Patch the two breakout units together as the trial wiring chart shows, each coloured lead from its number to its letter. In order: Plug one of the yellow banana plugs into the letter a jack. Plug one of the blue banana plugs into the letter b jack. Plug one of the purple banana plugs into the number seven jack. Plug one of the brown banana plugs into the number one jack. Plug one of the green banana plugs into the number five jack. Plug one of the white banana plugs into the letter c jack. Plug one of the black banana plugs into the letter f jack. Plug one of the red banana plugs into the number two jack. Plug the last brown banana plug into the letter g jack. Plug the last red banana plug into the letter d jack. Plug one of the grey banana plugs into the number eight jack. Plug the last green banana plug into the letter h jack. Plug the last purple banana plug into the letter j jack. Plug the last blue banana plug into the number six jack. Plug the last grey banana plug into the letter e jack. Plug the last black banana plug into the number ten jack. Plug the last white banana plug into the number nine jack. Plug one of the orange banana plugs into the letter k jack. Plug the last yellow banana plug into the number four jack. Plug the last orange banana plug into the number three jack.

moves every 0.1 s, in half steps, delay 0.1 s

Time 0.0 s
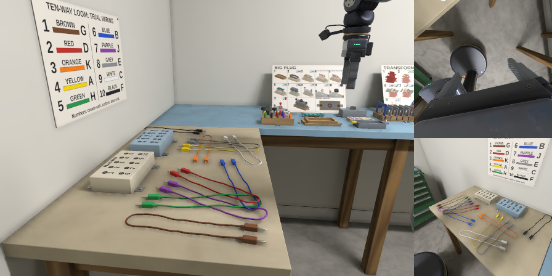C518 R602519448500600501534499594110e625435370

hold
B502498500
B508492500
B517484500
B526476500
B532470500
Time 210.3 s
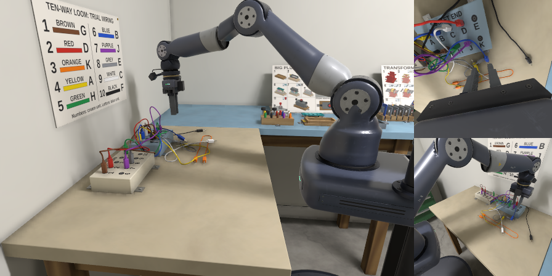C518 R465555497514599493511506599024e528477459

R509550504497502477500
R506542503498500488500
R503526501
R502510499
hold
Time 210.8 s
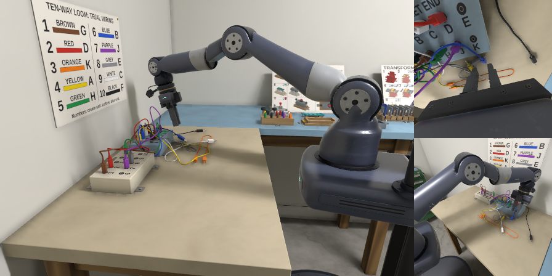C518 R466564498525596491512506599024e523488462

hold
hold
hold
hold
R502498499
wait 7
R508516498500502504500
R515536499499502507500
R520544499498502510500
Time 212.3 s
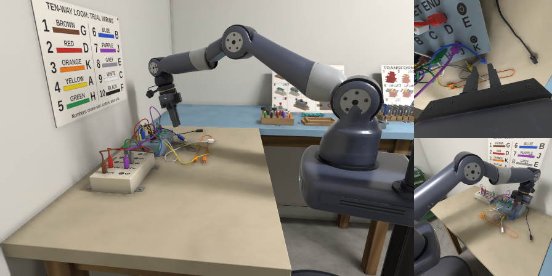C518 R466565498524597491513506599024e523487462

R517542498498502510500
R513532495
R509522495499500503500
R504510498
hold
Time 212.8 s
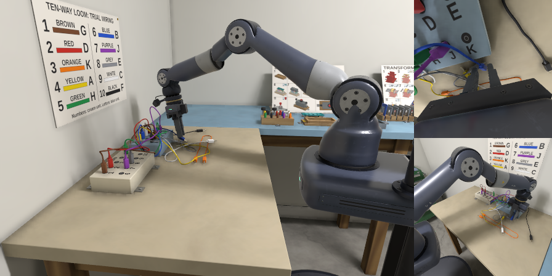C518 R470575497518598489513508599024e526484463

hold
hold
R502498499501500502476
hold
hold
hold
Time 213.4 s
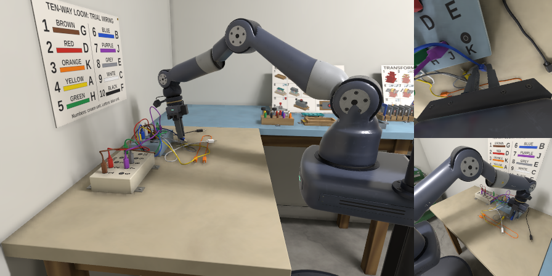C518 R470576497517598490513508599016e526483462

hold
hold
R502488499
R500472500502500504500
R494450501510504506500
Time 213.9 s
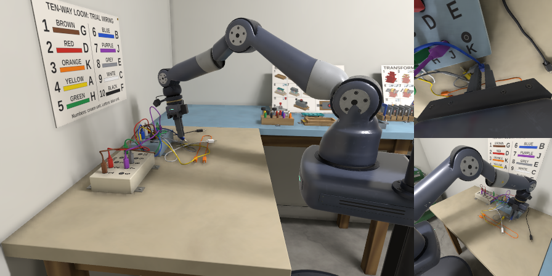C518 R470573497516598490513508599011e527481462

R488436499520510508500
R479426495531518511500
R473422492541524517500
R461416487548528527500
R451416476550530535500
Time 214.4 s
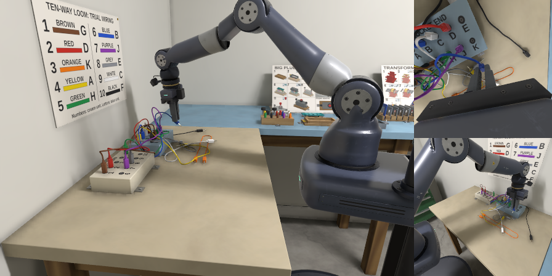C518 R463554496503598519532481593011e532465450

R447420456547526541500
R445428430541522548500
R457446405530514552500
R477468388517506550500
R497488379506500549500
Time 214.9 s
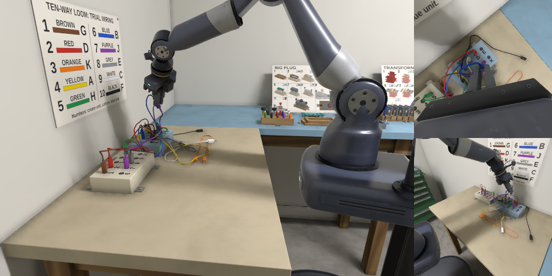C518 R450538475470580551558473577011e542451430

R510504379495496546500
R521516389487492539500
R523520402481492528500
R523520415484490517500
R521518432489490506500
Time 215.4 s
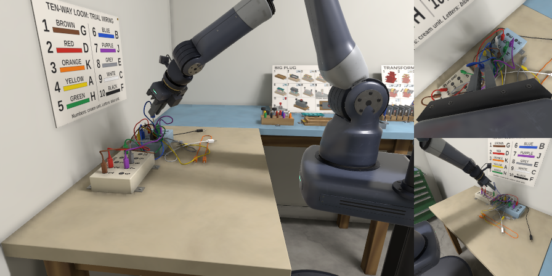C518 R454541446443571541557499582011e552444421

R518518448495490498500
R513514461498492496500
R509506475
R503502489500498500500
R502500499
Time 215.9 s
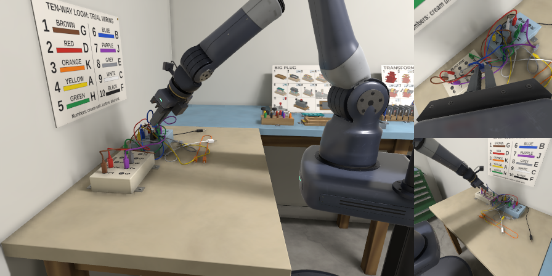C518 R457544436441573536552500585011e553443418

hold
hold
hold
hold
R501498502
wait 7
R501502486
R500506466
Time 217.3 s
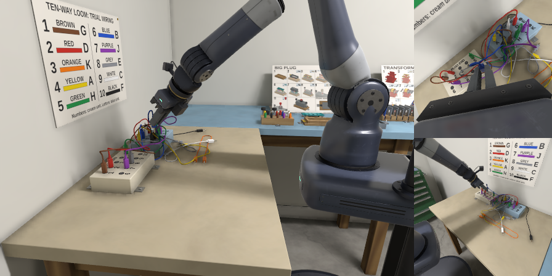C518 R456544436441573536552500585011e553443418

R496510446
R489516429
R480522415
R470526409500498500500
R463530418
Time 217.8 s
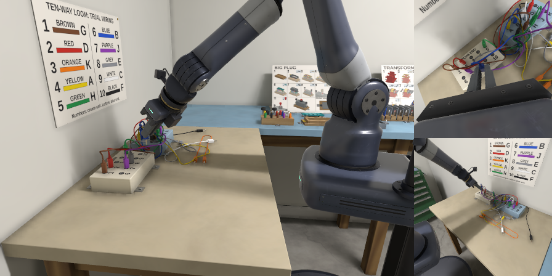C518 R452550415442573536552499586011e546448408

R460532433
R461532453
R465530469
R471524484
R478518493
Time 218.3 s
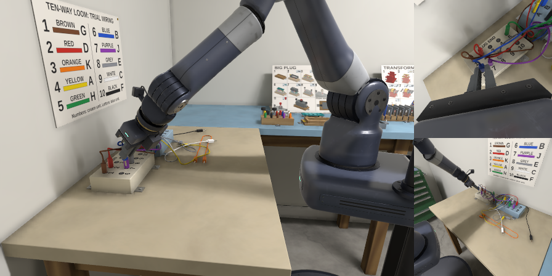C518 R442558403442573536552500586011e537456401

R489510501
hold
hold
hold
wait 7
R503500501500500504500
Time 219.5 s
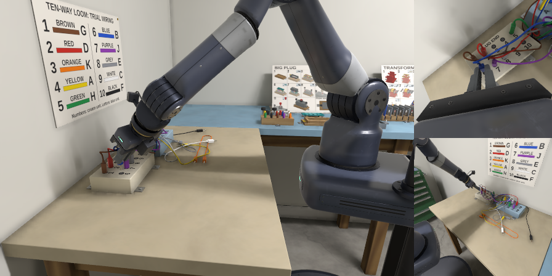C518 R440560403441573535551500586011e534459401

R504502498502500508500
R504504498
R504504500
R503506501
R503510501
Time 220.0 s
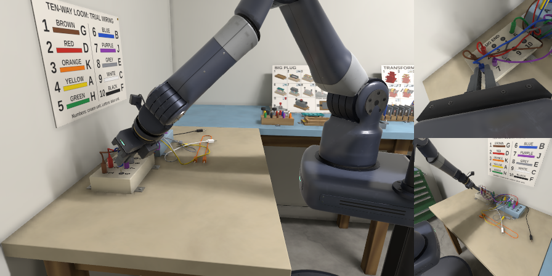C518 R440562403439570536551501586011e533460400

R501512502
R501512502
R501508502
hold
hold
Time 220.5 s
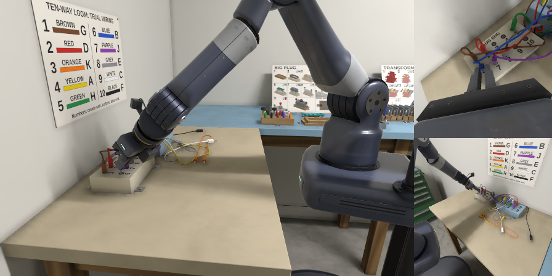C518 R440563403439570536551501586011e532461399

R502514504
R502522504
R502530504
R501532502
R501532502
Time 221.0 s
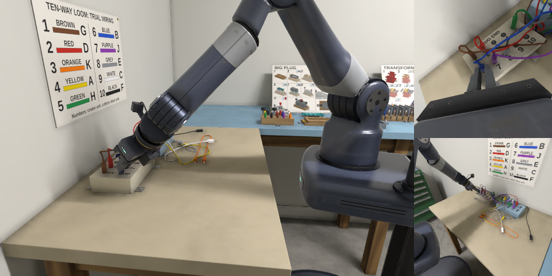C518 R440566403438569536551501586011e531462399

hold
R502516504
R502508504
R502502504
R502498504
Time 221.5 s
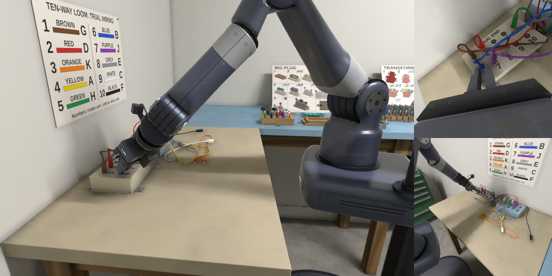C518 R440566403438570537551501586011e531463399

hold
hold
R502498504500500500513
hold
hold
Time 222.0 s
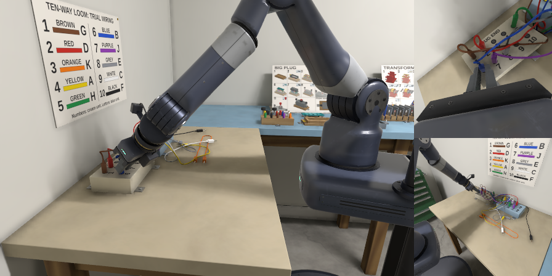C518 R440566403439570536551501586022e531462399

hold
R504496498
R510484497498498501500
R519468497
R530452502499498503500
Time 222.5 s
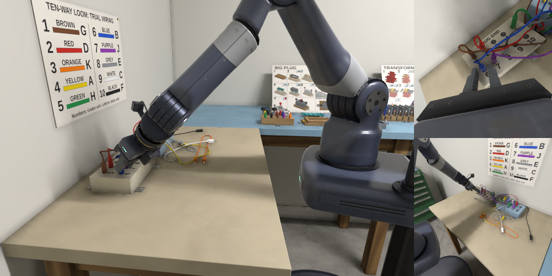C518 R442563402438570535551501586024e534460400

R538440512504496503500
R539440527513488495500
R536446542525480487500
R533458557536472479500
R531466567544466472500
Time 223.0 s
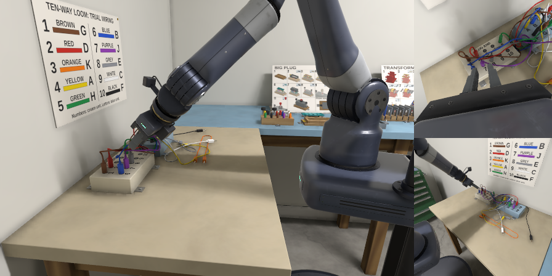C518 R451549410438569538537483591024e546449405

R530474574546464467500
R529480580546464462500
R525490582545464460500
R523494583544466459500
R524498584543466457500
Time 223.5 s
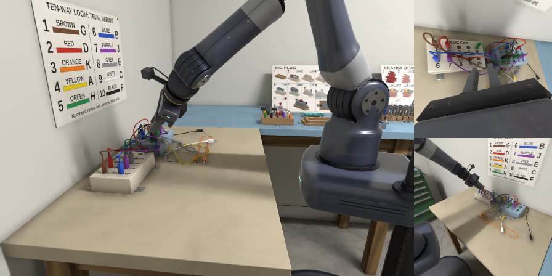C518 R458545432448571548493440580024e550445413

R522502584539464454500
R523504585537464451500
R523504585535464450500
R522504584532462449500
R521506586529462448500
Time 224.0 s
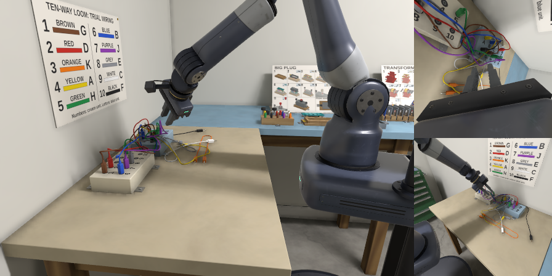C518 R464546454463573557441434546024e548445420

R522510584526464447500
R521514582524462447500
R519524578518462445500
R518532572516462444500
R517542561512462446500
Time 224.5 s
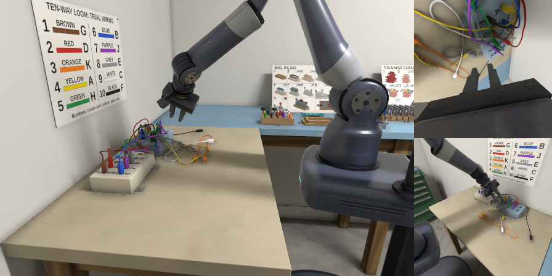C518 R469552476480576562405469508024e543450429

R513548545507466453500
R510554531504476464500
R509556520502486474500
R505546509501494484500
R503534505498498492500
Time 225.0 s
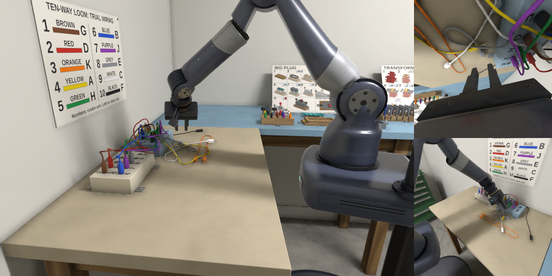C518 R471564484492578562401498489024e535457434

R501518502
R503506501500500500500
hold
hold
hold
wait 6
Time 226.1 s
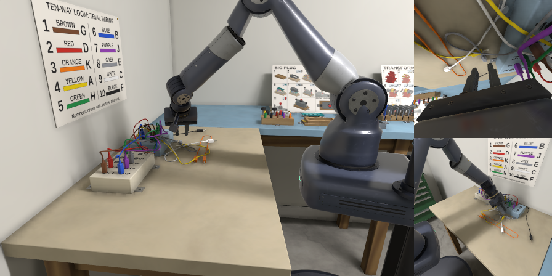C518 R471568484493579561401501488024e532460435

R497514511498498501500
R492530523496496500500
R492538532493496499500
R494536528494496501500
R498530522496498500500
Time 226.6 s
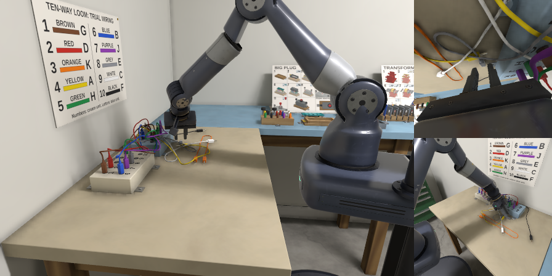C518 R469576490492581558401500486024e529465440

R498520510
R502510504
R503502501
hold
hold
R503498501500500500476
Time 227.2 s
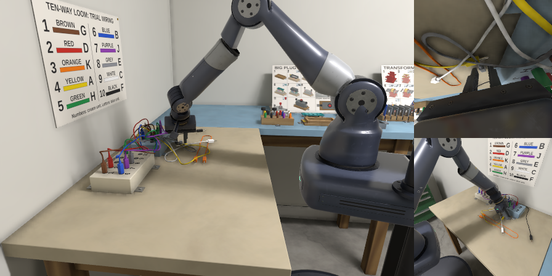C518 R469579491492582557401500485024e527467441

hold
hold
hold
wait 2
R501492506501500502500
R499480519501504506500
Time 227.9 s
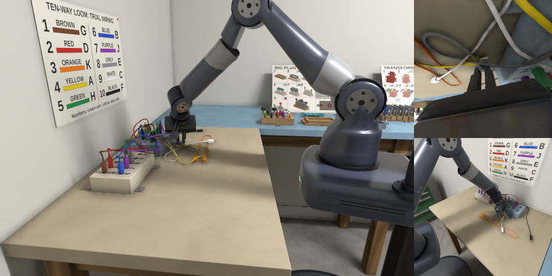C518 R469578491492582557401500485011e528466441

R497466529499510512500
R495456532494516519500
R493456529486526525500
R490460524477536533500
R488466516471542538500
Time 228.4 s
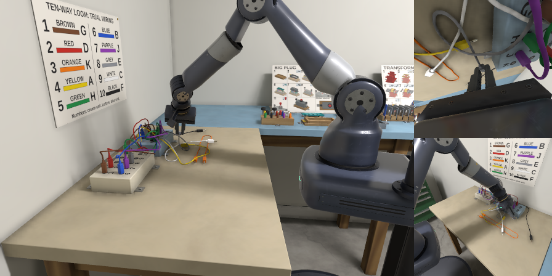C518 R467569499487584553401484502011e534462445

R490470510467544540500
R488474507464544539500
R485474506464544539500
R484476504463544538500
R481476503463544538500
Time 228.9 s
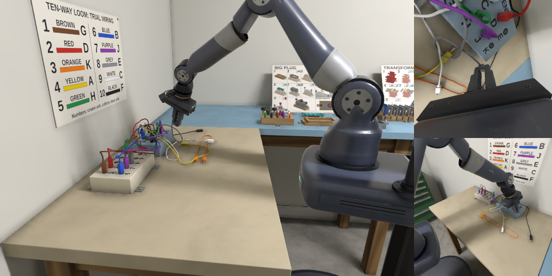C518 R463562501473590533423458549011e540458450

R481476503463544538500
R479478502461544537500
R475480500461546537500
R474482498460544535500
R473486496459544533500
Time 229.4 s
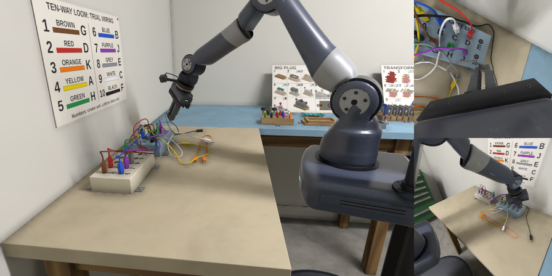C518 R458557502454587519463462585011e543457453

R470488498459544533500
R467490497461540530500
R464492496467534527500
R460502497475524520500
R454516495484514513500
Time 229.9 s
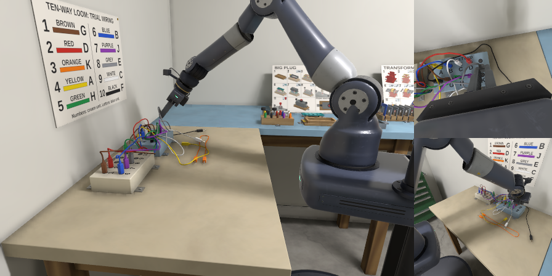C518 R448554501435575510509494599011e541460457

R460522497
R474524498499500503500
R488518499498498501500
hold
R503500501500500500500
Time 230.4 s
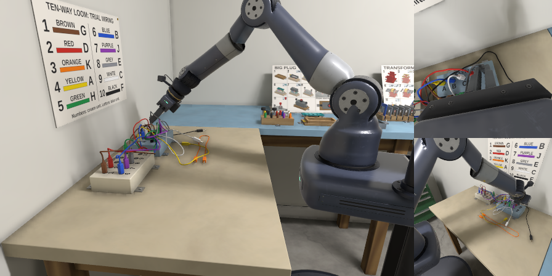C518 R440560501432573508512500599011e536466459

R503498501
hold
hold
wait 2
R503496496
hold
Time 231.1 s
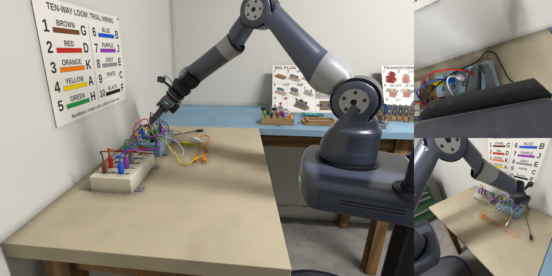C518 R440560501432573508512500599011e537466459

R502498499
hold
hold
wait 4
R502502499499500503500
R501506502
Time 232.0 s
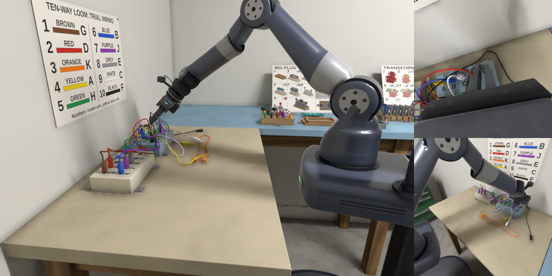C518 R440560501432573508512500599011e536466459

R501508502
R502508499498500501500
R502508499
R502510499
R502512499
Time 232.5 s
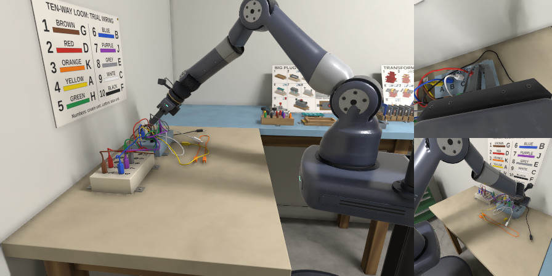C518 R440563501431572507512501599011e536468460

R502512499
R502514499
R502514499
hold
hold
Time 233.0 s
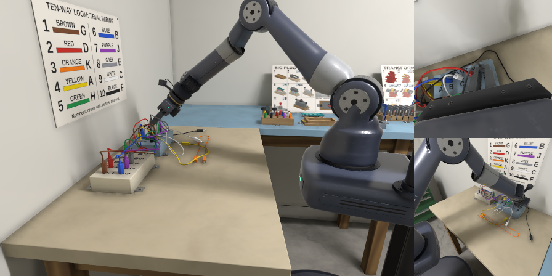C518 R440564501431572507512502599011e535469460

hold
R500508500
R500518500
R500524500
R500530500
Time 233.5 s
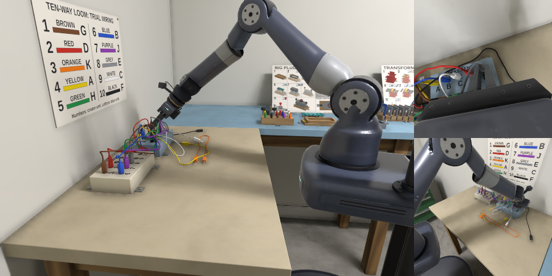C518 R440566501431572507512501599011e535469460

R500528500
hold
R500518500
R500508500
R500502500
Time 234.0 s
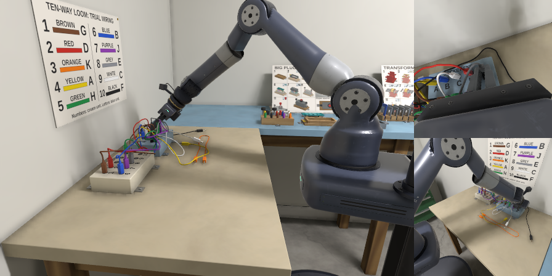C518 R440567501430571507512501599011e534470461

R500500500
R500498500
hold
hold
R500498500500500500513
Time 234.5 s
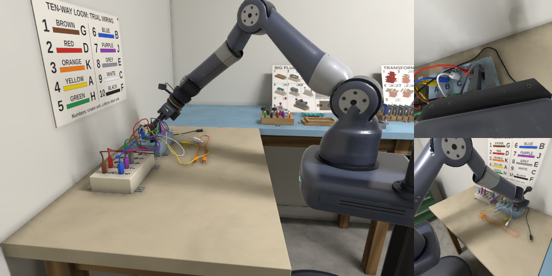C518 R440567501431572507512501599011e534470461

hold
hold
hold
R506492499
R515482499
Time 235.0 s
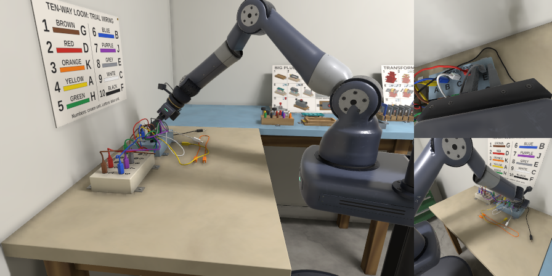C518 R439567501431572507512501599024e534470461

R525466500
R535450502
R541446505502498495500
R544450511505494484500
R542460516507490471500
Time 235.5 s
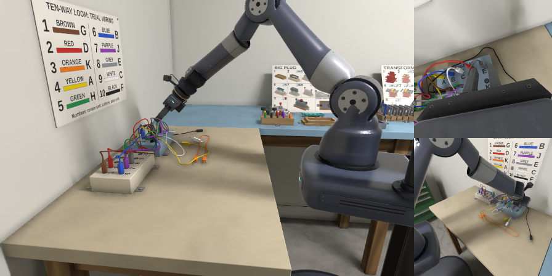C518 R448556502433574507511500599024e542460458

R543466520510486459500
R546472528512484446500
R550478535516482440500
R553486540516480437500
R556492542516480437500
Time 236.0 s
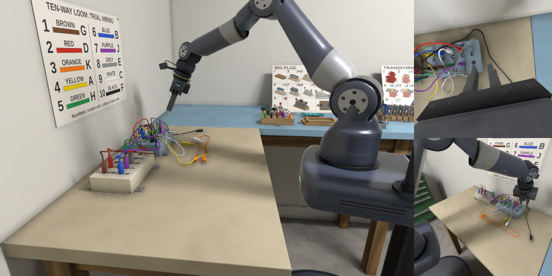C518 R460548509470595510494488599024e541462458

R555500543516480437500
R554508542515480435500
R550516539514478436500
R547524538514478436500
R545534537516480437500
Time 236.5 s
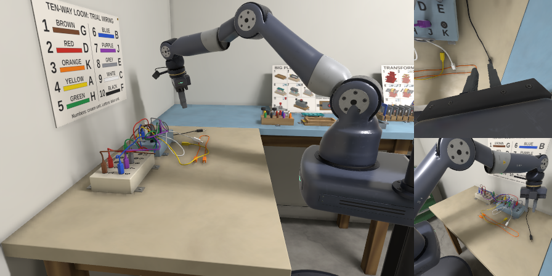C518 R473549519519596521470485594024e531475462

R539544531516480440500
R533548523513480443500
R524550519511482449500
R516550512510488463500
R514554509506492477500
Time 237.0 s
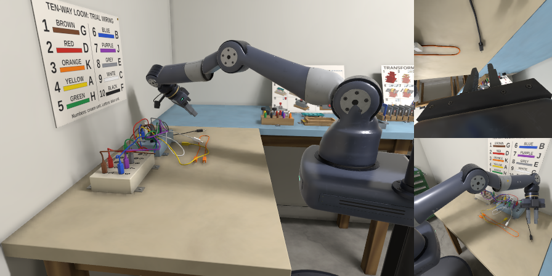C518 R482562528562568540447498585024e517505463

R510546506503496489500
R504538503503498496500
R500524500
R502510499500500500500
hold
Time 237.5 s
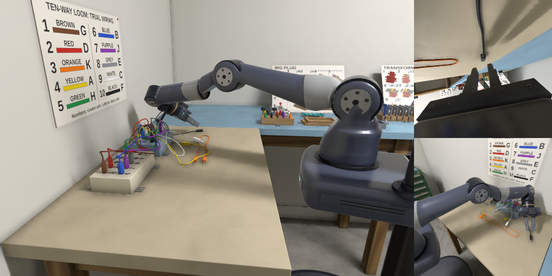C518 R483572529566561543445500584024e516513464

hold
hold
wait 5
R506508508
R513520516500498500500
R517526520
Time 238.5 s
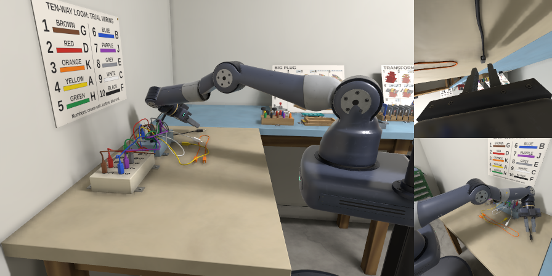C518 R485575531566561543445500583024e517514465

R518524517
R515522510499498503500
R509516504
R505506502500500500500
hold
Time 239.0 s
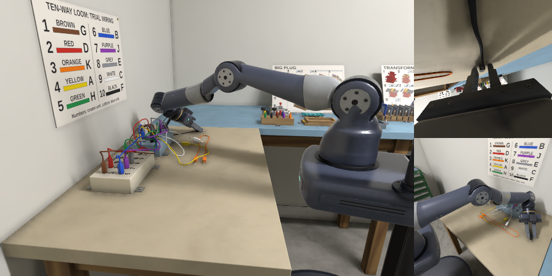C518 R487579533565562544444500583024e518513466

hold
R502500499500500500476
hold
hold
hold
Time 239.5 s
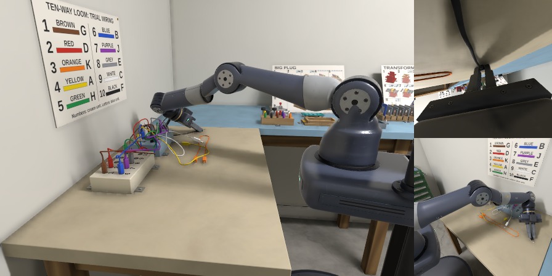C518 R487579533565562544444500583011e518514466

R502496499
R496482500502498504500
R486466499504498507500
R473452496508500516500
R460446494514500526500
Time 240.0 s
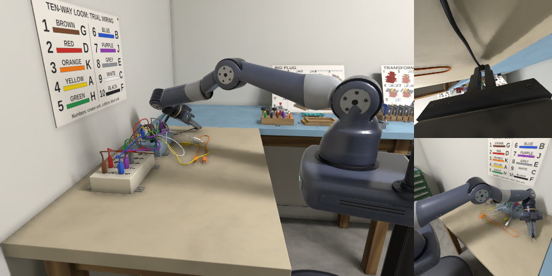C518 R484574533561564546444494582011e518509465

R448444491519502540500
R440450489523506551500
R433456488522510559500
R430460487519512562500
R429466486515512562500
